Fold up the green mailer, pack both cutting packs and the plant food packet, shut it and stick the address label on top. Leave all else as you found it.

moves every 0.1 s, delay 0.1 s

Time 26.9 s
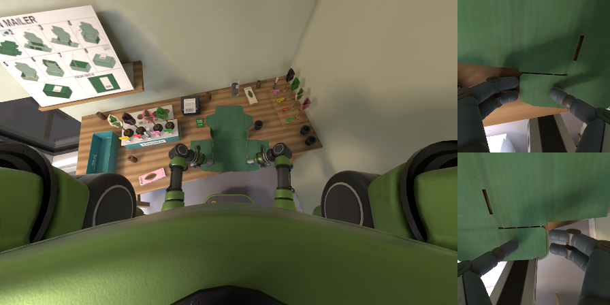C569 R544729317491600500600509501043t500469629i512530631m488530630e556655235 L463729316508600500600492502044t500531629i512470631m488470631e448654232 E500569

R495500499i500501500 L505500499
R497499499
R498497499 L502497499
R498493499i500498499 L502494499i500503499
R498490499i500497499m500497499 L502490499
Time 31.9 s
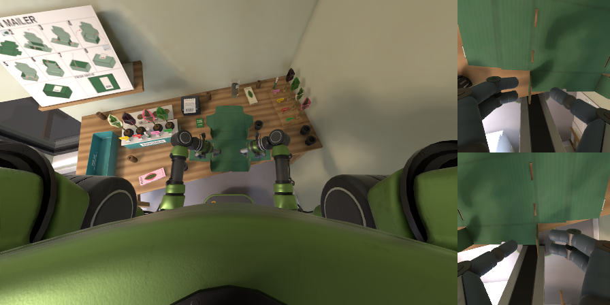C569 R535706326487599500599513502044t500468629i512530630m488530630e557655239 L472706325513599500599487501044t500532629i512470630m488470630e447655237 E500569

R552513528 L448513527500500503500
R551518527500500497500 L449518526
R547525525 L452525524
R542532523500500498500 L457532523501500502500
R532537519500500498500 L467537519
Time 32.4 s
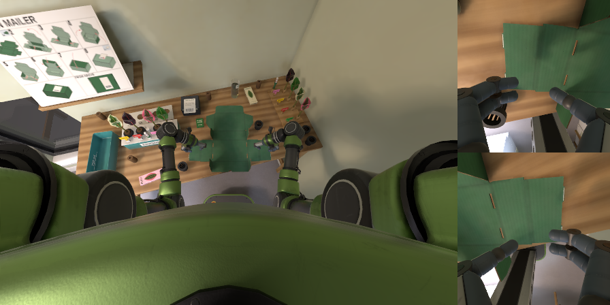C569 R556714338489599500599511502043t500469629i512530630m488530630e558655253 L451714336511599500599489502044t500531629i512470630m488470630e446656251 E500569

R522536514500500498500 L478536514501500503500
R512525507 L488525507500500502500
R505513502 L495513502
hold
hold
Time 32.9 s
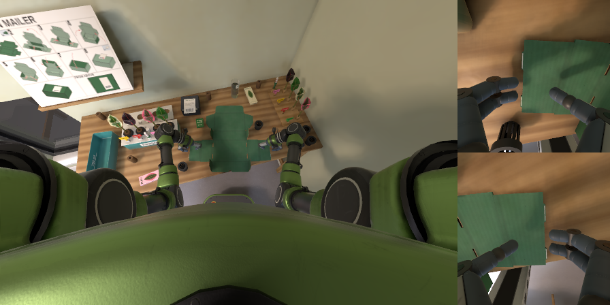C569 R563725342491600499600509502043t500469629i512530630m488530630e562654262 L443725341509600500600491501044t500531629i512470630m488470630e444655259 E500569

hold
R500505500 L501505498
R501510499 L501511498
R501512499 L501513497
R500510499 L500510498
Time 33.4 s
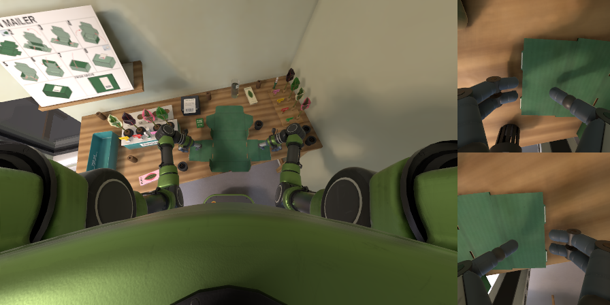C569 R563727343491600500600509502043t500469629i512530630m488530630e562654262 L444727341509600500600491502044t500531629i512470630m488470630e444655259 E500569

hold
R498503499 L501502499
R496500499 L504500499
R494500499 L507500499
R492500499 L508500499i500499500
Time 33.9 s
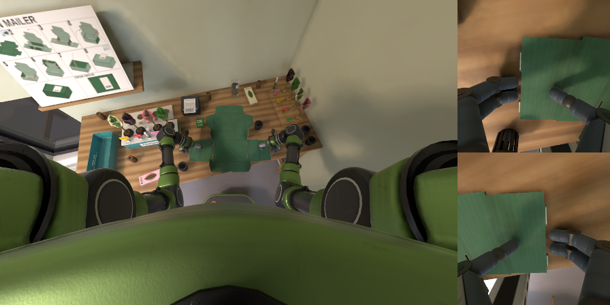C569 R563729343491600500600509501043t500469629i512530630m488530630e562654263 L444729340508600500600492502044t500531629i512471630m488470630e444655259 E500569

R492500499 L508500500i500499501
R494500499i500501501m500501501 L506500500m500500501
R496499499i500500501
R497498499500500499500 L503498499500500500500
R497496499500500498500i500497500m500497500 L503496499500500501500i500503500m500503500
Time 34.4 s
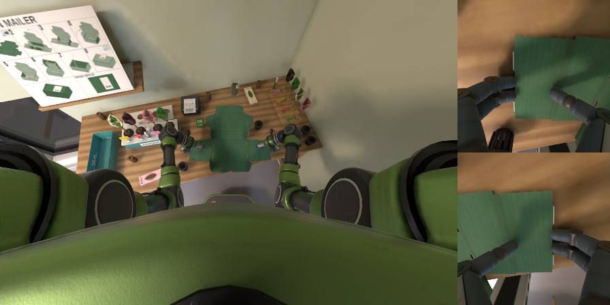C569 R561729343492600500600508502046t500469629i512533631m488533631e561654262 L446729341508600500600492502047t500531629i512467631m488467631e444655259 E500569

R497493499500500497500 L504493499500500503500m500504500
R496490499500500496500i500496499m500496499 L504490499500500505500i500504499m500505499
R495487499500500495500i500495498m500495498 L505488499500500506500i500505499
R494486499500500494500i500494498m500494498 L506486499501500506500i500506498m500507498
R492486499501500493500i500493498m500493498 L507486499500500506500i500507498
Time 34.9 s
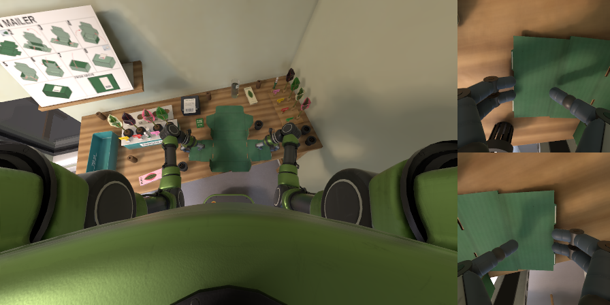C569 R560726343497600500600503501047t500469629i512534632m488534632e560655260 L447726340502600500600498502048t500531629i512466632m488466632e445655257 E500569

R491486499501499492500i500492498m500492498 L509485499500500507500m500508497
R489486499500500493500i500491497m500491497 L510486500500500507500i500509497m500509497
R489488499500500494500 L511487500500500506500
R492492499500500497500i500490497m500490497 L508492500i500510497m500510497
R497498499500499501500i500490497m500490497 L502497500500500499500m500510497
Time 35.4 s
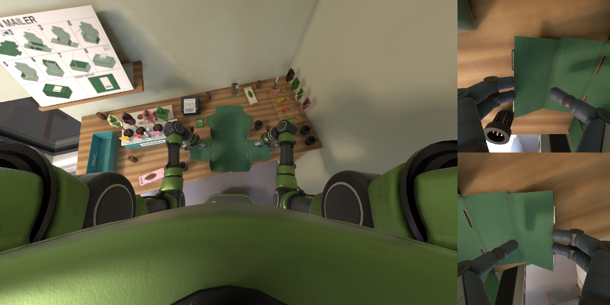C569 R557720343508600500600492501047t500469629i512533631m488533631e559655258 L450720341492600500600508502047t500531629i512467631m488467631e446655255 E500569

R508505499499499509500m500490497 L492505499500500491500i500510497m500510497
R517511499499500517500i500490498m500490498 L483511499500500484500m500510497
R521518499499500521500 L479518499500500479500i500508498
R519521499500500521500 L481521499500500479500
R511520499501500516500 L489520499501500484500i500503499m500503499
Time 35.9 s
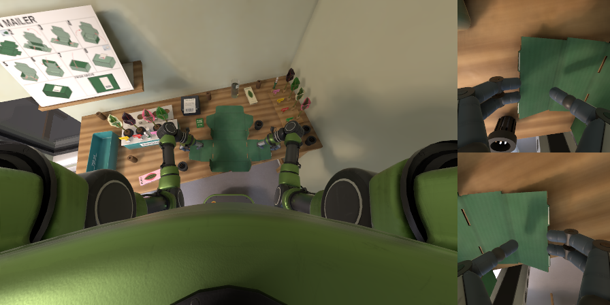C569 R562723343491600499600509502039t500469629i512525629m488525629e561655261 L445723340509600500600491502039t500531629i512475629m488475629e445655257 E500569

R502515499501500510500i500502501m500503501 L498515499501500490500i500497501m500498501
R493509499i500506502m500506502 L507509499i500494502m500494502
R488504499500500501500i500507502m500507502 L512503499500500499500i500494502m500493502
R484501499500500496500i500506501 L516501499500500504500i500495501m500495502
R483500499500500493500m500502500 L517500499500500507500i500498501m500498501
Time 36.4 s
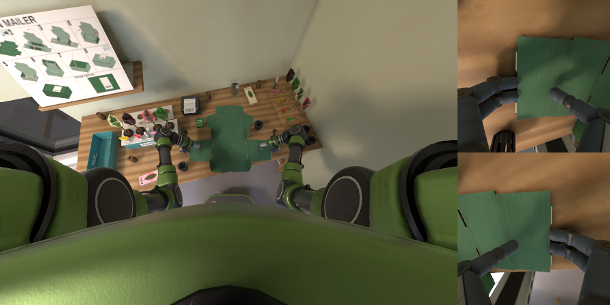C569 R561728343480598500598520502044t500469629i512531631m488531631e563654265 L446728340520598500598480502045t500531629i512469630m488469630e443655261 E500569

R485501499500500494500 L514501499500500506500i500502500
Ri500495499m500494499 Li500506499m500506499
Ri500490499m500489499 Li500511499m500510499
Ri500487498m500486498 L505502499i500513498m500513498
Ri500485498m500484498 Li500516498m500515498
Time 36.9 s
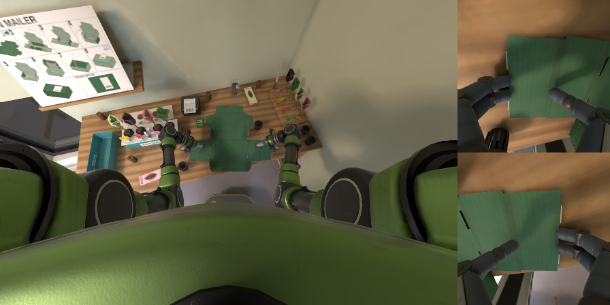C569 R558728343487599500599513502054t500469629i512540632m488541632e561654263 L449728341513599500599487502054t500531629i512460632m488460632e444655259 E500569

Ri500483497m500482497 Li500517497m500517497
R499502499500500500500i500481497m500480497 L502502499500501500500i500519496m500519496
R506503499500499498500i500480496m500479496 L496503499500501502500i500520496m500520496
R511503499500499497500i500479495m500478495 L491502499500500503500i500521495m500521495
R513502499500499497500i500481494m500480494 L488501499500500503500i500520494m500520495
R510501499500500498500i500485495m500484495 L490501499500500502500m500516495
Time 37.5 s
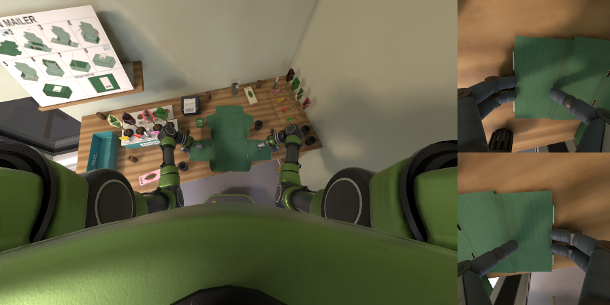C569 R562729343490599500599510502043t500469629i512529631m488529631e562654263 L446729341510599500599490502044t500531629i512470631m488470631e444655259 E500569

R505501499 L494501499
R502502499i500494498m500493498 L499502498i500507497m500507497
Ri500497499m500496499 Li500503499m500503499
Ri500499499m500499499 Li500501500m500501500
Ri500501500m500501500 Li500499500m500499500
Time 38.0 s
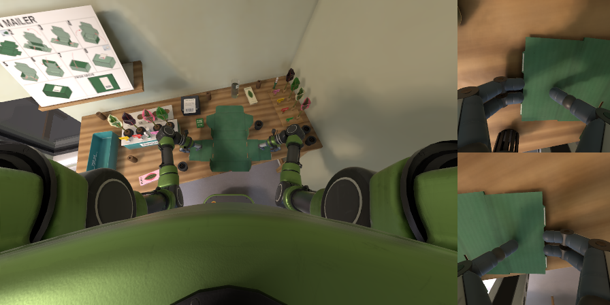C569 R564729343491600500600509502034t500469629i512521628m488521628e562654263 L444729341509600500600491502035t500531629i512479628m488479628e444655259 E500569

Ri500503500m500502500 Li500498501m500498501
Ri500504501m500504501 Li500496501m500496501
Ri500506502m500506502 L500500499i500495501m500495501
Rt500499501i500506502m500507502 Lt500500501i500494502m500494502
R500498499i500505502 L500499499i500495501m500495501
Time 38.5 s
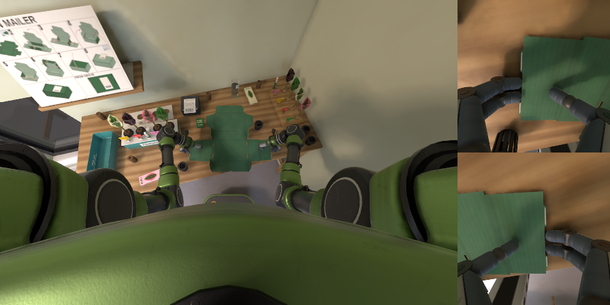C569 R564729343491600500600509502038t500469629i512526629m488525629e562654263 L444729341509600500600491502039t500531629i512475629m488475629e444655259 E500569

R500495499 L500496500i500496501m500496501
R500493499 L501494500
Ri500501500 L500494500
R500498500 L500497499
R500503499 L500502499
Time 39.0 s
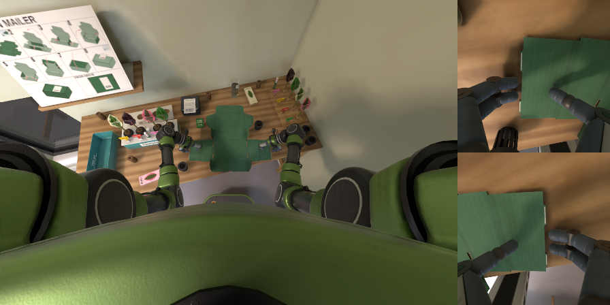C569 R564728343491600500600509502043t500468630i512529631m488529630e562654263 L444728341509600500600491502044t500531630i512470630m488470630e444655259 E500569

R500505499 L500505499
hold
hold
hold
R497500500 L503500499t500500499
R494500500t500501499 L507500499
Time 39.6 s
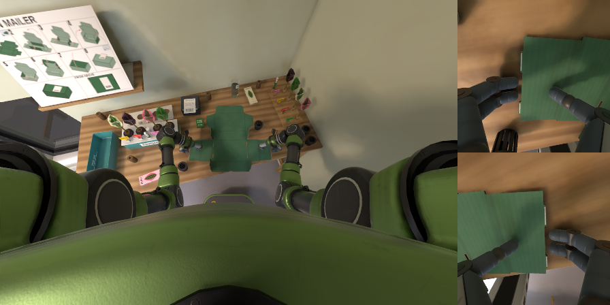C569 R564729343491600500600509502043t500468630i512530631m488529630e562654263 L444729341509600500600491502044t500531630i512470630m488470630e444655259 E500569

R491500500 L509500499
R491500499 L509500499
L506500499
R495500499m500499500 L504500499500500500500
R497499499 L503499500i500503500m500503500
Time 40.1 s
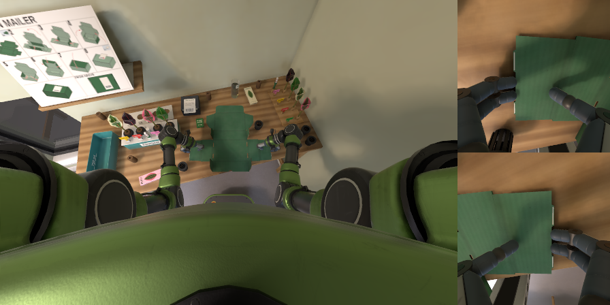C569 R561729343491600500600509502045t500470629i512532631m488532631e561654263 L447729341509600500600491502046t500531629i512468631m488468631e444655259 E500569

R497498499m500497500 L503498500m500504500
R497496499500500499500i500495499m500496499 L503496500500500501500i500505500m500505500
R497494499500500498500m500495499 L503494499500500502500m500506499
R497492498500500496500i500494499m500494499 L503493499500500503500i500506499
R496492498500500496500 L503492499500500504500m500507498
